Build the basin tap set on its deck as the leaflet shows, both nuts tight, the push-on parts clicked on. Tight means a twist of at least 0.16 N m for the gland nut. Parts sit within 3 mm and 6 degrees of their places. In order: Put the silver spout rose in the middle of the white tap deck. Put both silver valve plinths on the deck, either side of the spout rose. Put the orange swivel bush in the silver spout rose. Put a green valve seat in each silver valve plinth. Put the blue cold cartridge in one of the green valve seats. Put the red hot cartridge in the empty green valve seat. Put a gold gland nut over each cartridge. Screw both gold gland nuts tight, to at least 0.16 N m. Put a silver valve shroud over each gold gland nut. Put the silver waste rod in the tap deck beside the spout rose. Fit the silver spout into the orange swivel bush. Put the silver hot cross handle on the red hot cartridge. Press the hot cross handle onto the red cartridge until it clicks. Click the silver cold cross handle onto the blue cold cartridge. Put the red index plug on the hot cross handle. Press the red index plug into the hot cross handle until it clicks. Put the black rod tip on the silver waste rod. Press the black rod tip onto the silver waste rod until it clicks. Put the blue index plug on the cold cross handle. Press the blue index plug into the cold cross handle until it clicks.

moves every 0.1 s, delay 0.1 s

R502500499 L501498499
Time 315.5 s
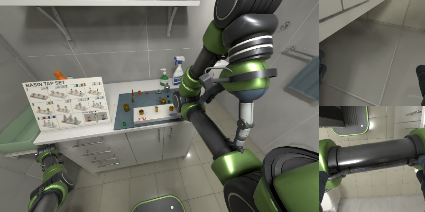C543 R541555298500600499481501598126t500425646i512574647m488574647e531579344 L309717320460588526512533407126t500575645i512426647m488426647e395637271

L503499494
L506499486
L511499475
L516498464
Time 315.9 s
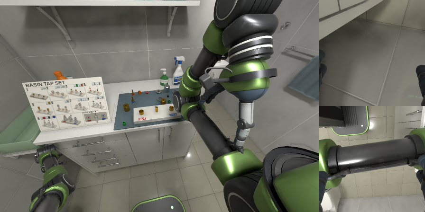C543 R541555298501600499481501598126t500425646i512574647m488574647e531580344 L310717316460588526512533406126t500575645i512426647m488426647e397640268

L519498457
L521499453
L519499457
L516499464
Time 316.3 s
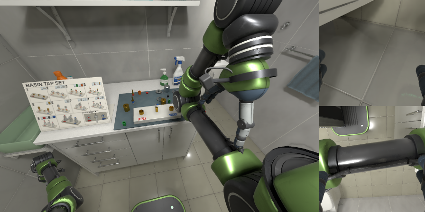C543 R541555298501600499481501598126t500425646i512574647m488574647e531580344 L316717303460588526512533407126t500575645i512426647m488426647e407650257

L511499475
hold
hold
hold
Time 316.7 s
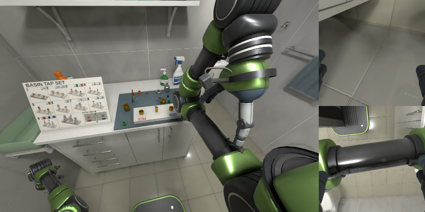C543 R541555298501600499481501598126t500425646i512574647m488574647e531580344 L319717297460588526512533407126t500575645i512426647m488426647e411653253

hold
hold
hold
L501498499
hold
hold
L501498499
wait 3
R501499499
R501497499 L501496499
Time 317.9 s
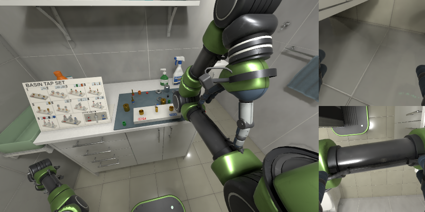C543 R541555298501600499481501598126t500425646i512574647m488574647e531580344 L319717297460588526512533406126t500575645i512426647m488426647e412653252

R501493499e500495500 L501492499e500493501
R501488499e500490500 L501487499e500488501
R502483499e500484500 L500482500e499481501
R502478498e500480500 L501477500e499477501
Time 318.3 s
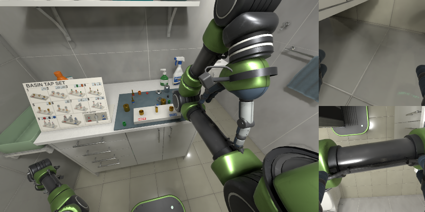C543 R541555298501600499481501598126t500425646i512574647m488574647e531578344 L319717296460588526512533406126t500575645i512426647m488426647e412652252

R502473499e500475500 L501472500e499474501
R501468499e500469500 L501467500e500472500
R501467499e500468500 L501465499e500472500
R501469499e500470500 L501467499e500472500
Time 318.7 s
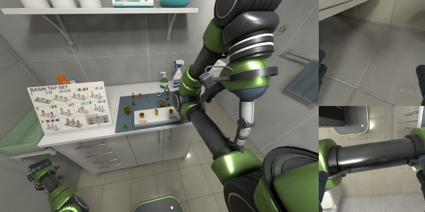C543 R541554298501600499481501598126t500425646i512574647m488574647e531577344 L319716297460588526512533406126t500575645i512426647m488426647e412652252

R502471499e500472500 L501470499e500472501
R502472499e501474500 L501472499e499472501
R502472499e501473500 L501471499e499472501
R501473499e500474500 L501472499e499472501
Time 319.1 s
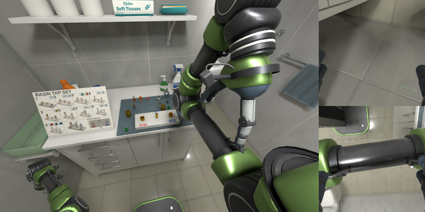C543 R541553298501600499481501598126t500425646i512574647m488574647e531578344 L319715297460588526512533406126t500575645i512426647m488426647e412653252

R501472499e500473500 L501471499e499472501
R501472499e500474500 L501472499e499472501
R502473499e500474500 L501472500e499472501
R502473499e501475500 L501472500e499472501
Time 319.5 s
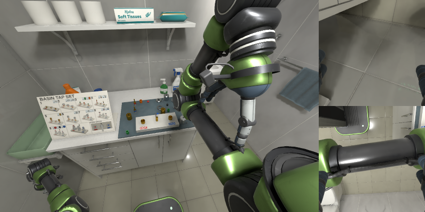C543 R541553298501600499481501598126t500425646i512574647m488574647e531576344 L319715296460588526512533406126t500575645i512426647m488426647e412652252

R502472498e501474500 L501471500e499472501
R502472498e500473500 L501471499e499472501
R501472498e500474500 L501471499e499472501
R501473499e500475500 L501472499e499472501
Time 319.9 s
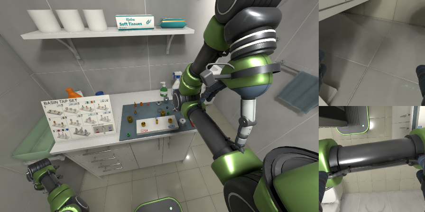C543 R541553298501600499481501598126t500425646i512574647m488574647e531576344 L319715297460588526512533406126t500575645i512426647m488426647e412652252

R501472499e500474500 L501471499e499472501
R502473499e501474500 L501472499e499472501
R502473499e501475500 L501472499e499472501
R502473499e501474500 L501472499e499472501
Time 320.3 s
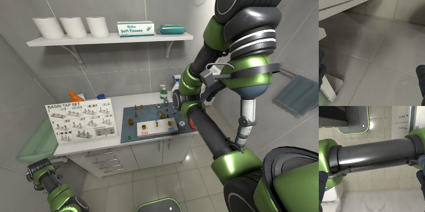C543 R541553298501600499481501598126t500425646i512574647m488574647e531577344 L319715296460588526512533406126t500575645i512426647m488426647e412652252

R502472499e500474500 L501471499e499472501
R502472499e500473500 L501471500e499472501
R502472499e500474500 L501471500e499472501
R501473499e500475500 L501472500e499472501
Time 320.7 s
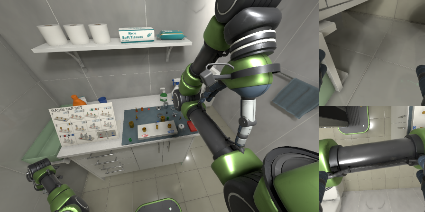C543 R541553298501600499481501598126t500425646i512574647m488574647e531578344 L319715296460588526512533406126t500575645i512426647m488426647e412653252

R501473499e500475500 L501472499e499472501
R501473498e500475500 L501472499e499472501
R502473498e500475500 L501472499e499472501
R502472498e501474500 L501471499e499472501
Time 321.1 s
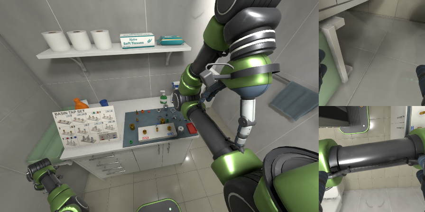C543 R541553298501600499481501598126t500425646i512574647m488574647e531577344 L319715296460588526512533406126t500575645i512426647m488426647e412652252

R502473499e501475500 L501472499e499472501
R502476499e501478500 L501474499e499472501
R502480499e501482499 L501479499e499473501
R502486499 L501485499e499479501
